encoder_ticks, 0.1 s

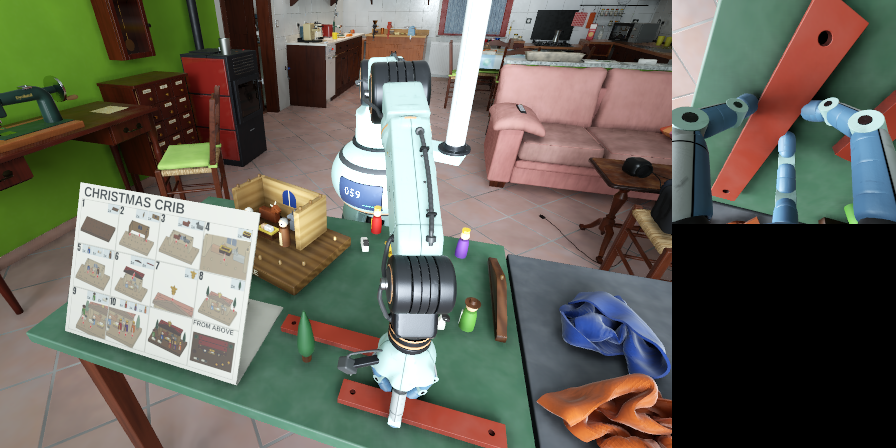R joints -30 72 48 -3 56 -163, 572 346 15, 0 -1 -100, -97 -26 1, 39, tips 0 -35 147, 21 14 145, -18 14 145. Torso joints 311. Base. Camera 899 433 559, -71 -45 -54, -54 84 0
1702,2870,2591,2011,2685,194,39,0,-35,147,21,14,145,-18,14,145,311,0,0,2048

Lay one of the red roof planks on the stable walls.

1701,2862,2598,2011,2688,194,24,0,-24,144,20,8,143,-15,5,143,311,0,0,2048
